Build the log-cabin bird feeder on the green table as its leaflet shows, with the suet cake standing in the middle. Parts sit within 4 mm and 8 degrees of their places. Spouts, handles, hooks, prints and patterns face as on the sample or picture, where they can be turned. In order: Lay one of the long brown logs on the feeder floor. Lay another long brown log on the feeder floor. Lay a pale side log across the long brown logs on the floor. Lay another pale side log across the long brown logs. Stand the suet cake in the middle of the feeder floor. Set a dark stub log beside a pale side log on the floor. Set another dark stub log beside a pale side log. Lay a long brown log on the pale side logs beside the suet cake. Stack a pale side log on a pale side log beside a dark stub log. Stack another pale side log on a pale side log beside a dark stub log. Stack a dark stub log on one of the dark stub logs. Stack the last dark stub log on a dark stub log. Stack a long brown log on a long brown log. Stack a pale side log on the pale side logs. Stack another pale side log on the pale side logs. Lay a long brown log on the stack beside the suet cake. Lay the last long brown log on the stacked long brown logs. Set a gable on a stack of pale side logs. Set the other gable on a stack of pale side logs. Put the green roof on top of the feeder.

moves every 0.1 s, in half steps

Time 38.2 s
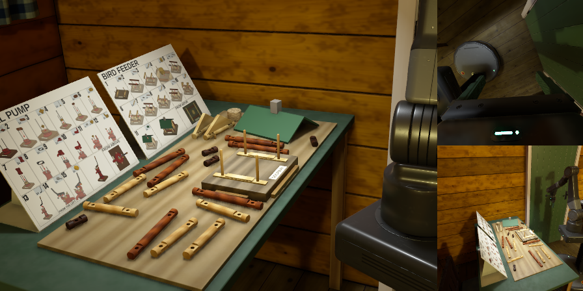C523 R655610573500600500577500564110e609495516

R498498499
R489498503
R476496510
R453492520
R428486529500502500500
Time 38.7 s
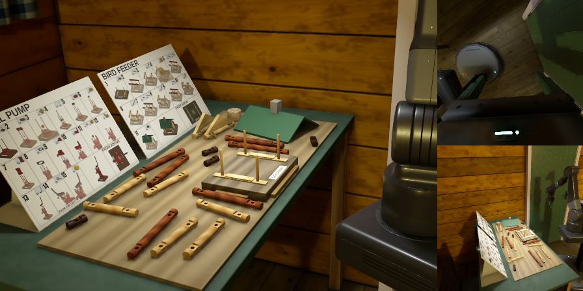C523 R648608577500600500577500563110e607495516

R407484534500504500500
R398482534
R396482528500502500500
R395482523502502501500
R391482516502502501500
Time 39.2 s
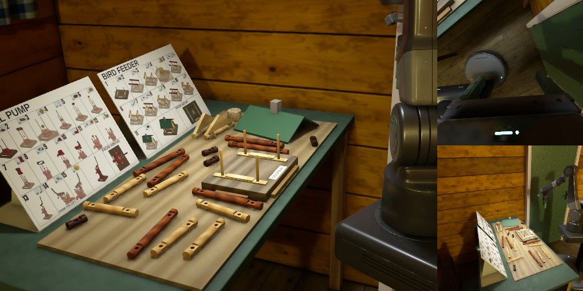C523 R619604585501600500579499561110e596493513

R391482509500504500500
R392480503
R392480499501502503500
R391482491501502503500
R392482485499504502500
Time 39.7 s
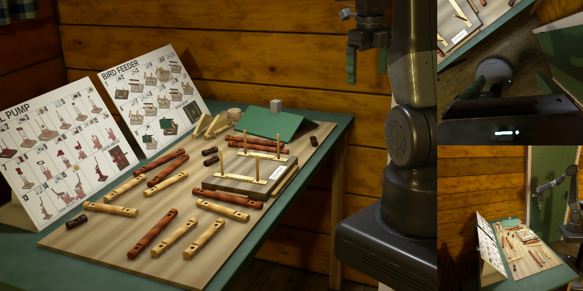C523 R589599585501600500581499559110e588491507

R393480479
R393480474502502501500
R395482466502502501500
R398482461499504502500
R401480456
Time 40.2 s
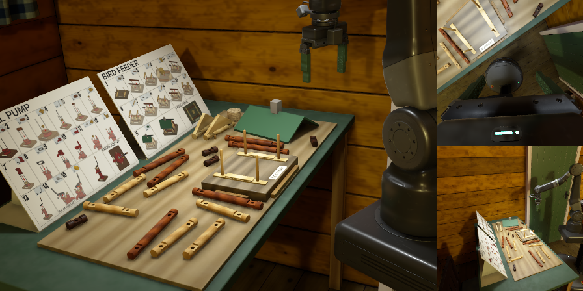C523 R560594577501600500582499557110e583490500

R405480449499502502500
R409480442499502502500
R411480438499504502500
R415480434
R418480429500502500500
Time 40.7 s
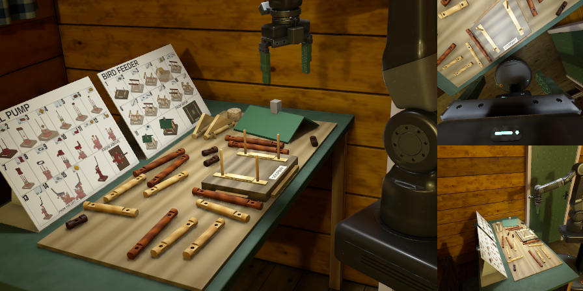C523 R535588560501600500584499555110e581489492

R424480423500502500500
R428480418499504502500
R435480415
R439480411499502502500
R446480405499504502500
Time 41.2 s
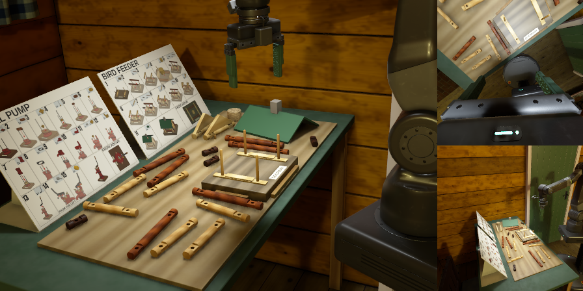C523 R517583537501600501585499552110e583488485

R452480404
R459480403499502502500
R467480405499502502500
R476484419497502501500
R484488437498502499500
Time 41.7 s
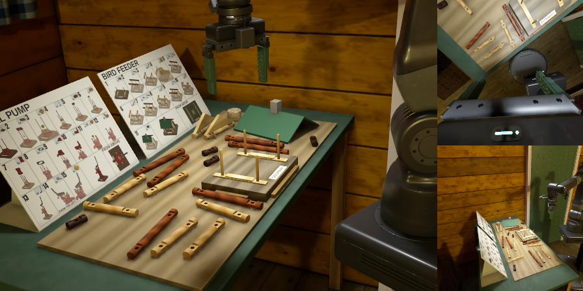C523 R507578512500600501587499550110e588488481

R490490456
R495492472499502502500
R499496486
hold
R500500500
R500500500
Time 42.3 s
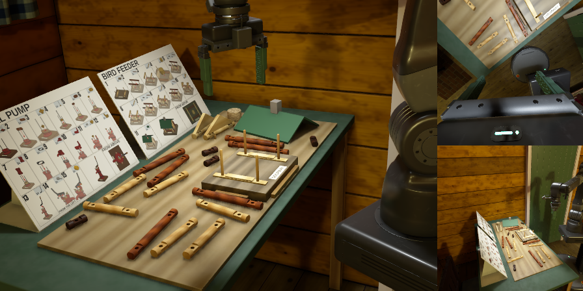C523 R506577506500600500587500549110e589488481

hold
B502500497
B507499488
B515498477
B522497466
B529496456
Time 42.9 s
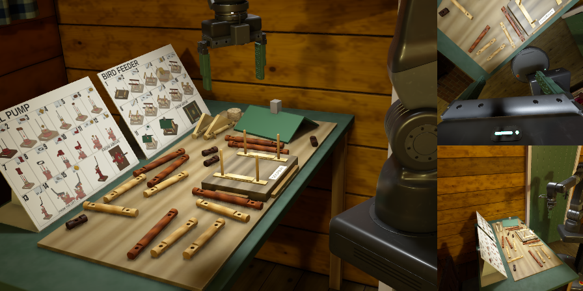C523 R505577517500600501590500543110e587488487

B534494446
B539493438
B543492433
B546492428
B547491425
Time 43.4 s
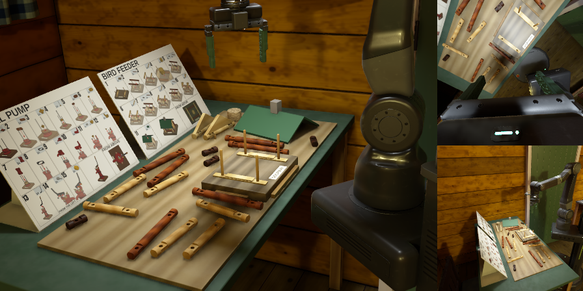C523 R510577560500600500598500520110e582488510

B548491424
B548491425
B546491427
B543492431
B539493437
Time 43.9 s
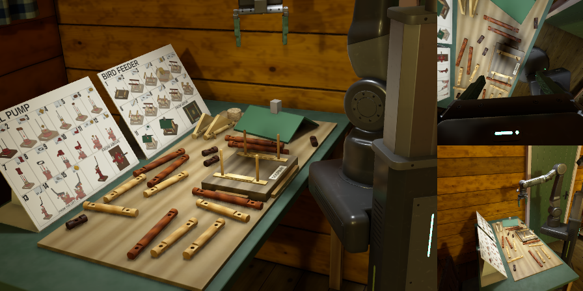C523 R528577606500600500600500492110e583488538

B535494445
B530495453
B524497463
B516498474
B509499485
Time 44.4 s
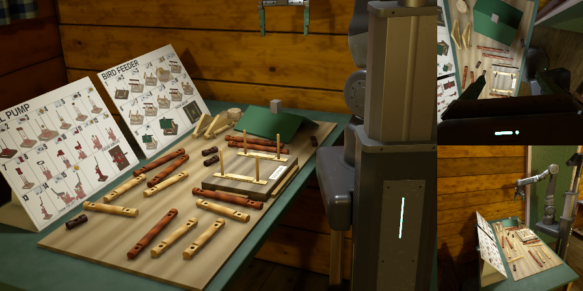C523 R545577630500600500597500475110e588488553

hold
hold
hold
hold
hold
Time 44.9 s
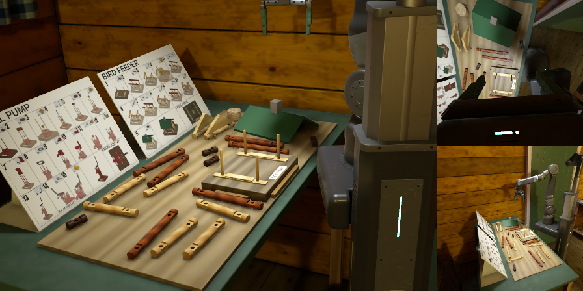C523 R546577631500600500597500474110e588488554

E505500
E523502
E552505
E585508
E614510
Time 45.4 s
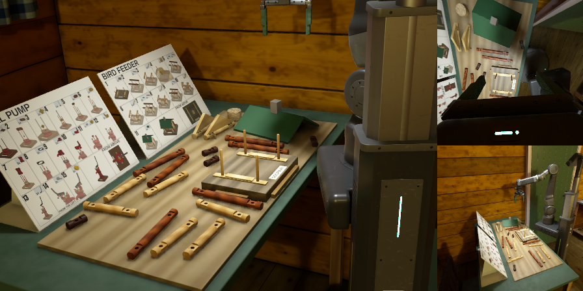C523 R546577631500600500597500474110e588488554

E635512
E644513
E642513
E628511
E603509
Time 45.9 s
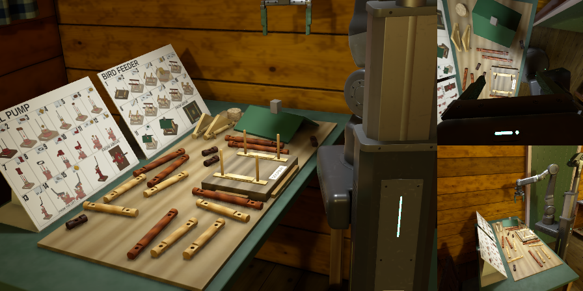C523 R546577631500600500597500474110e588488554

E569506
hold
hold
hold
hold
hold
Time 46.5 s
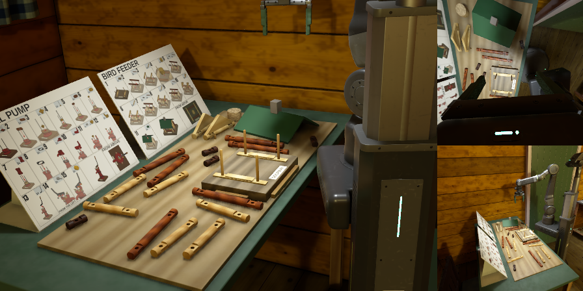C523 R546577631500600500597500474110e588488554

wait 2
R489496496500500500460
R472496494500500500460
R447510488500502500460
R425526483500506500500
R411538481500508500460
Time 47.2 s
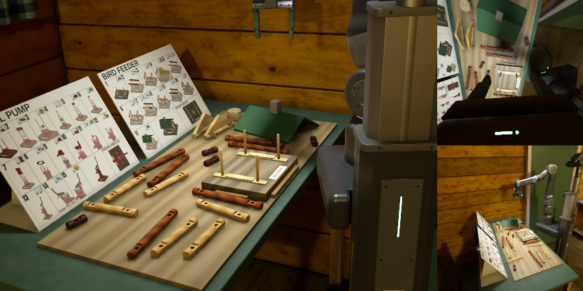C523 R534579628501600500596499472073e584488557

R408546481498510501467
R410550480500514503500
R410552480501514502500
R410554480501512502500
R411556481500512503500
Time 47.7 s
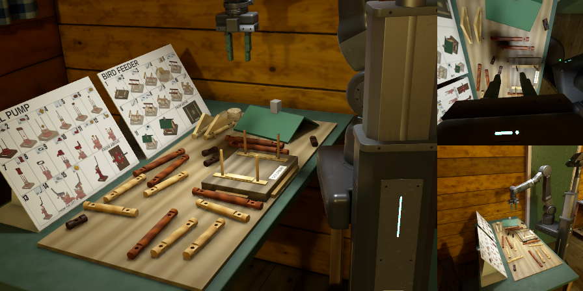C523 R509593623501600500592499462040e567491566

R414558482498514501500
R415558480498514501500
R415560480501514502500
R417560482501512502500
R417560482500512503500
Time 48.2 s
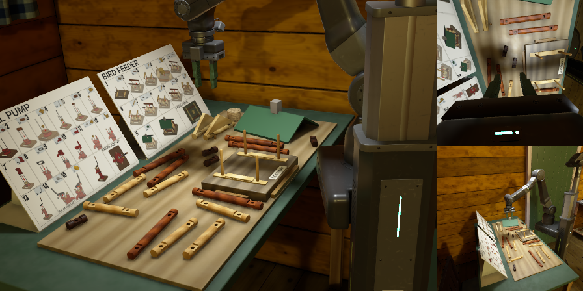C523 R485610618501600500587499450040e546499572

R418562484500514503500
R419566482501514502500
R422568483501512502500
R425570483498512501500
R429570485498512501500
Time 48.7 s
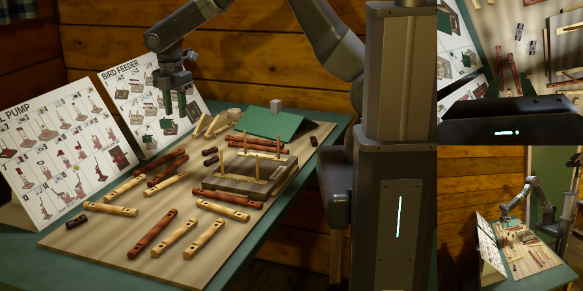C523 R462629613501600500580499440040e524513574

R439570487501510502500
R453564489501506502500
R470552491
R483538495
R494522499
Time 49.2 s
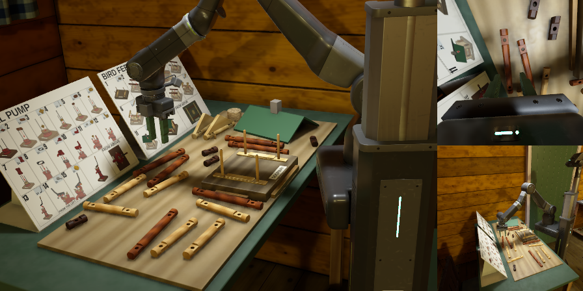C523 R450645610501600500577500436040e511526575

R498510501
R503504500
R503502500
hold
hold
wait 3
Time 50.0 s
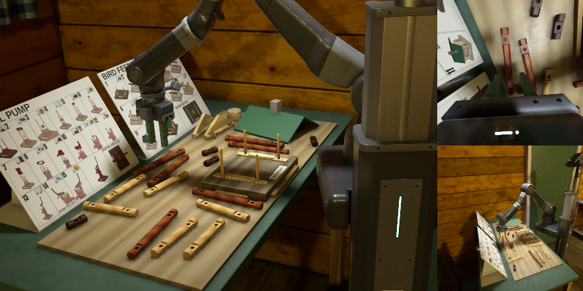C523 R450647610500600500577500436040e510527575

R504496499
hold
hold
hold
R500488500
R499478498
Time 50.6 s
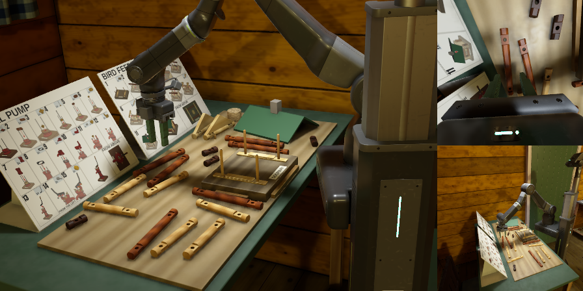C523 R450646610500600500577500436040e511526575

R495488497
R491510495
R489540493500502500500
R491560495
R495564497
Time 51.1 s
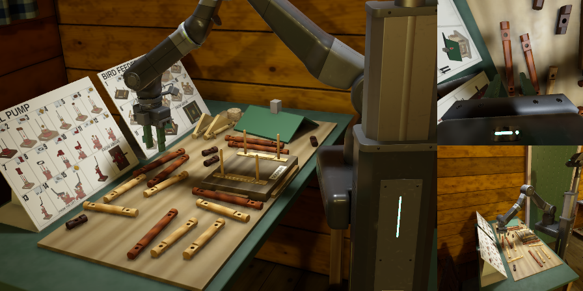C523 R447652609501600500576500435040e507531575

R499554498
R502540499
R502528499
R502516499
R500508500
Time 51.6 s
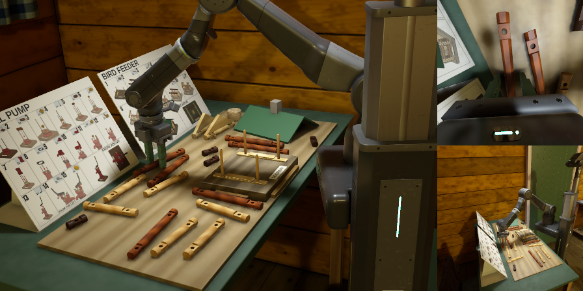C523 R447663609500600500576500435040e502537576

hold
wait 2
R503498500500500500475
hold
hold
R502500499
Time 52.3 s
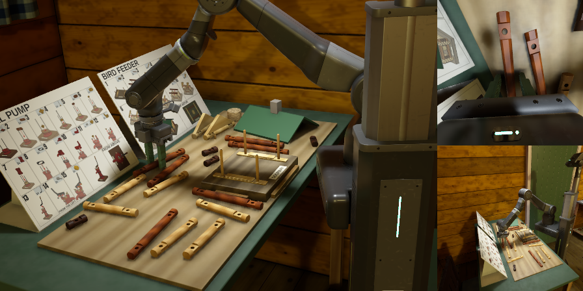C523 R447663609500600500576500435028e502537576

hold
hold
R502492499
R502478499
R512454496498498501500
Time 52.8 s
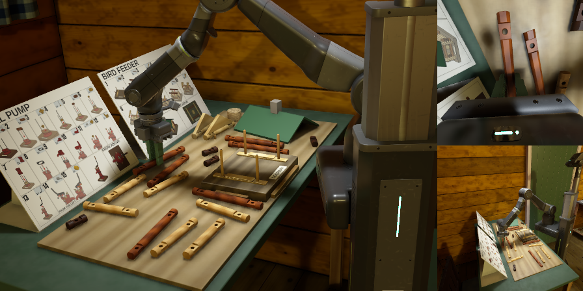C523 R447660608500600500576500435019e503536576

R530430489498496501500
R552422482500494500500
R570428472502490499500
R582438468500488500500
R589446467500488500500
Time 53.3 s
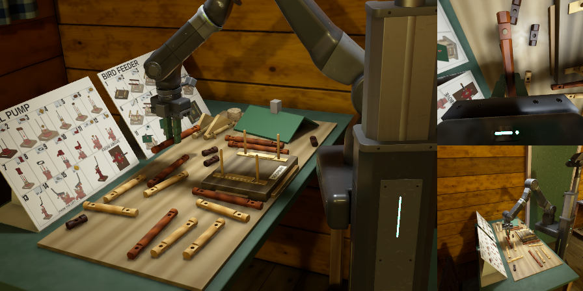C523 R464641602499600500581501442019e518517571

R592452468499490498500
R594458464499490498500
R595466462499488498500
R598472463500488500500
R592482465500490500500
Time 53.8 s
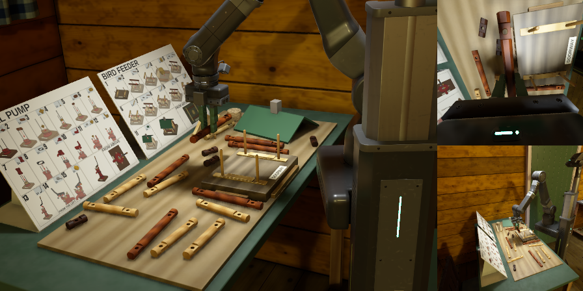C523 R491632592499600500587501451019e539501564

R582490468500492497500
R564500477500494497500
R543510486
R524514491
R512510496
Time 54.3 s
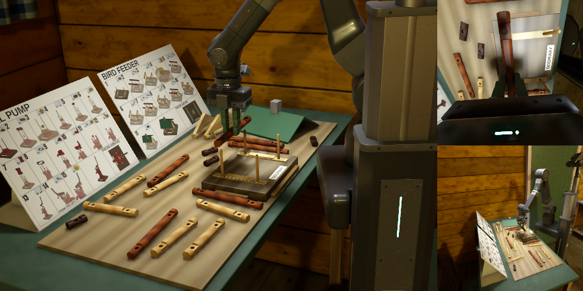C523 R503633587500600500589500454019e547497561

R504504499
R503502500
hold
hold
hold
R498504494
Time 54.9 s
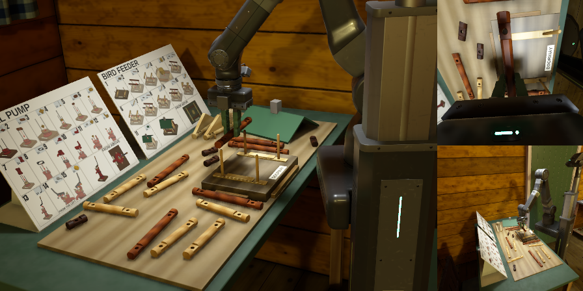C523 R503634587500600500589500454019e546497561

R497508490
R497514492
R500520497
R503524500
R503526500
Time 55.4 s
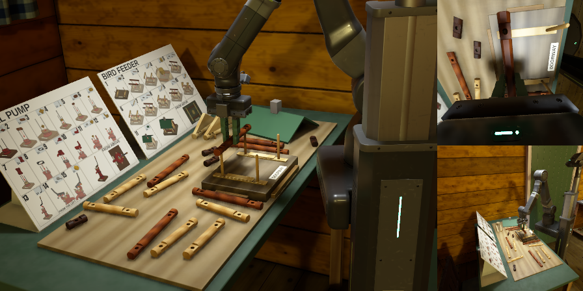C523 R503639585500600500589500454019e542500561

R501538502
R501550502
R501554502
R503550500
R503538500
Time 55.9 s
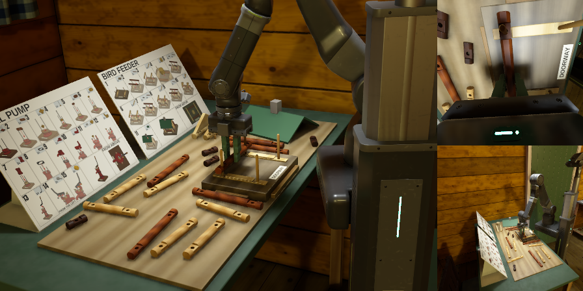C523 R503653585501600500589500454019e529507564

R502526499
R502516499
R501510502
hold
hold
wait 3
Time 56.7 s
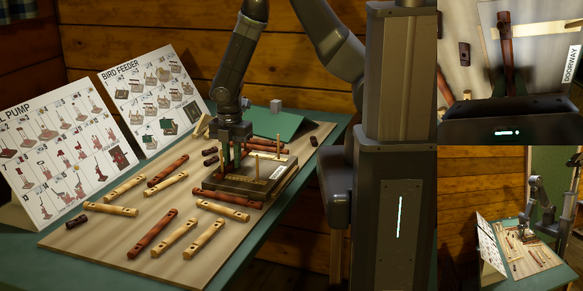C523 R503656585500600500589500454019e525510564

R500502500498502501500
hold
hold
R503502500500500500521
hold
hold
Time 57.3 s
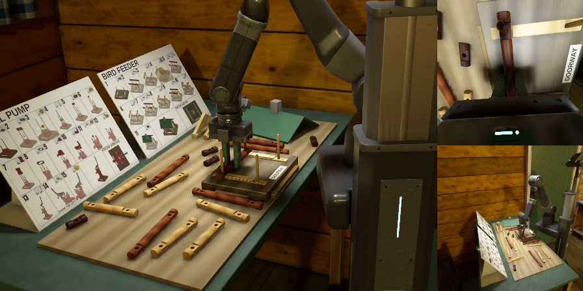C523 R502656585500600500589500454030e525510565

hold
hold
hold
R500496500
R500484500
R498470501
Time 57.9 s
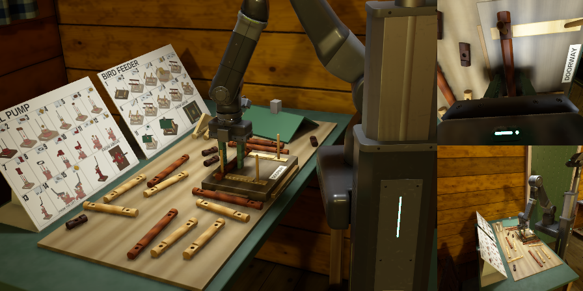C523 R502655585500600500589500454040e526510564

R483450504
R459438510
R434448514
R414468517
R404488520
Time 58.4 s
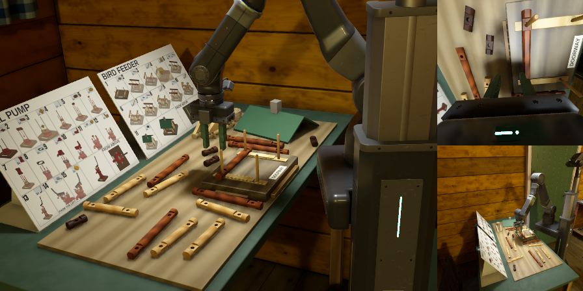C523 R488643588500600500589500454040e531506563

R402502522
R405514522
R408522520
R421528517
R439532513500498503500
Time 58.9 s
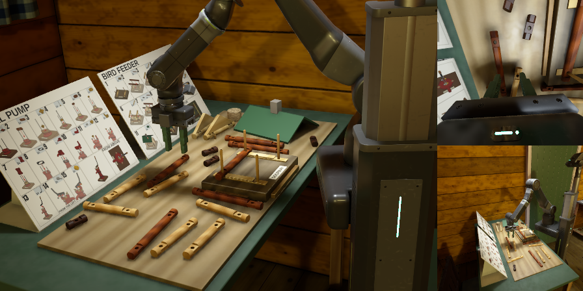C523 R462647594501600500589499454040e516518567

R462528510
R481522505
R493516501
R500508500
R501502502
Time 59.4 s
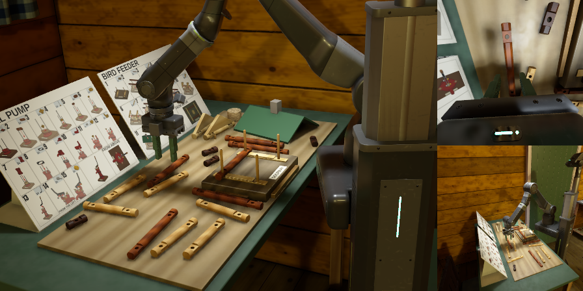C523 R456653595500600500589500454040e511524568

hold
R502500499
hold
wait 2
R503510500
R503520500
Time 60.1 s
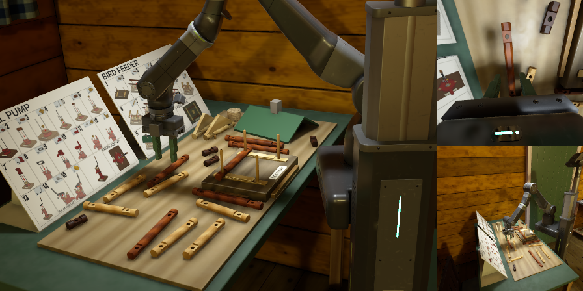C523 R456654595500600500589500454040e510525568

R502530499
R502534499500502500500
R502530499
R501520502
R501512502
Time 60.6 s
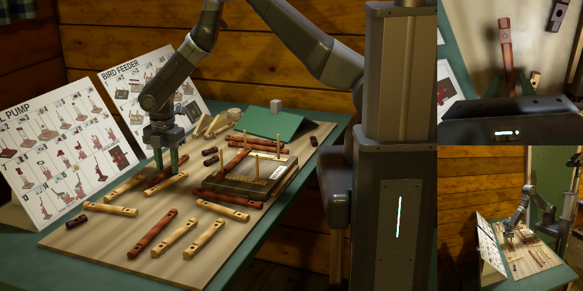C523 R456662595500600500589500454040e506529569

hold
R502502499
hold
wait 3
R501498502500500500476
hold
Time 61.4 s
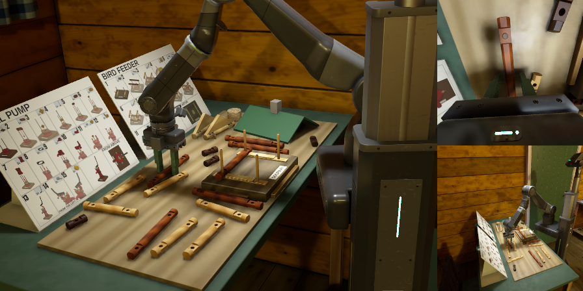C523 R456663595500600500589500454040e506530569

hold
R502498499
hold
hold
R501496502
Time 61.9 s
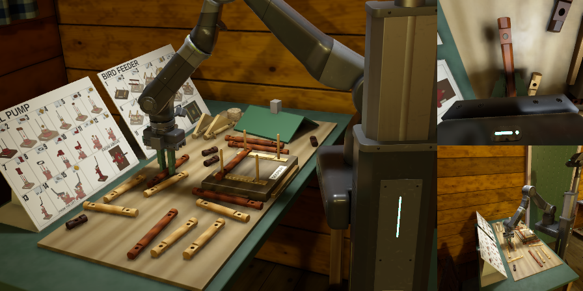C523 R456663595500600500589500454019e506530569

R503484500
R506468498
R523446494
R544430488
R565430482
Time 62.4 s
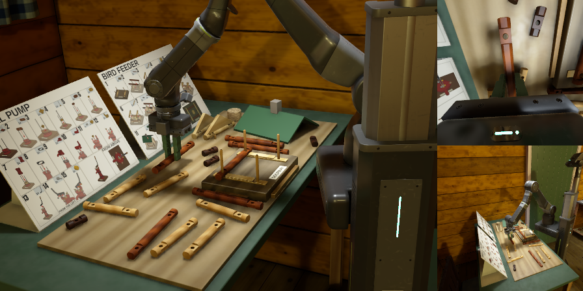C523 R463650593499600500589501454019e513521567

R579438478
R590448475
R594454474
R597460474
R597464474
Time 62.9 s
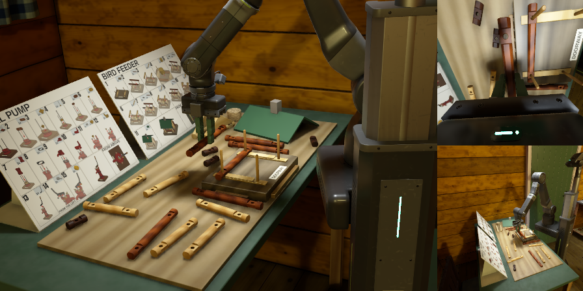C523 R488637586499600500589501454019e534504562

R598470473
R601474473
R601478473
R598484473
R588492476
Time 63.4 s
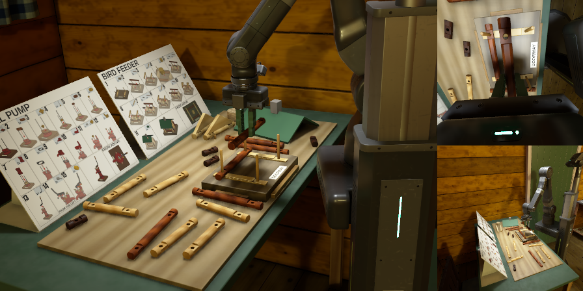C523 R515631578499600500589501454019e556493557

R576500480
R553508486
R534512491
R516512495
R506508498
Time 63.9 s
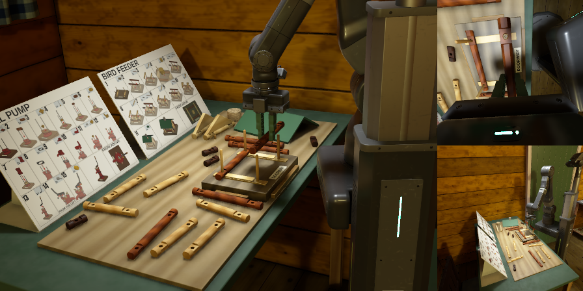C523 R526634575500600500589500454019e561492555

hold
R501500502
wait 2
R501508502
R501514502
R501518502
